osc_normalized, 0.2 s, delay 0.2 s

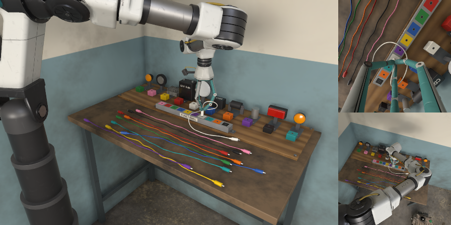R 490 -508 81, 0 0 -100, 88 -47 1, 1, tips 0 -5 199, 6 4 199, -7 5 199. Base. Camera -589 -516 608, 88 13 -46, 14 -99 -1

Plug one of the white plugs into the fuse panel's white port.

[-0.004, -0.003, -0.028, 0.000, 0.000, 0.000, 1.00, 0.000, 0.000, 0.000, 0.000, 0.000, 0.000, 0.000, 0.000, 0.000, 0.000, 0.000, 0.000]
